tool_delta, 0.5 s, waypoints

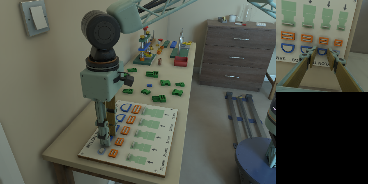R -96 446 524, 0 100 0, -27 0 -96, 40. Camera 484, 0 48 88, 100 -1 0

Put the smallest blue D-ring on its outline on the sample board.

R503462468500500480500
